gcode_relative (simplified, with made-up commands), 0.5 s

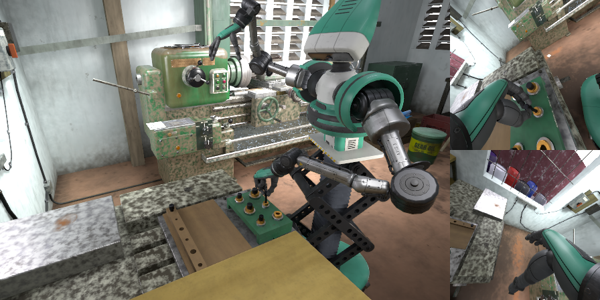R 456 -202 586, 0 0 -100, 100 0 0, 96, tips 15 -12 123, 21 106 124, 4 106 125, -13 107 122, -28 104 102. L 335 135 116, 0 -1 -100, -57 82 -1, 5, tips 15 -37 124, 24 -57 125, 6 -57 125, -10 -42 56, -22 -42 51. Base. Camera 581 959 683, -9 -90 -42, -99 10 -1

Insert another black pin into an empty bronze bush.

T2 G91 G1 X-1.1 Y0.6 Z-24.2 A0.0 B0.0 C0.0 S0.0
T2 M100 (middle) -0.3 1.0 -0.5
